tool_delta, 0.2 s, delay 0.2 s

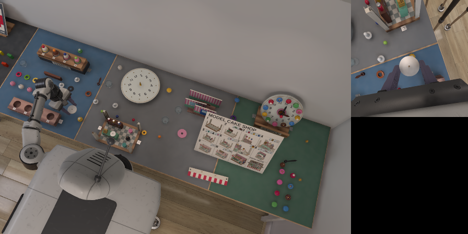R -507 1511 611, 30 94 -15, -46 1 -89, 48. Base. Camera 1643, 3 94 35, 100 -3 0

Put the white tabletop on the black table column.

R597493499493501520490 B500500500
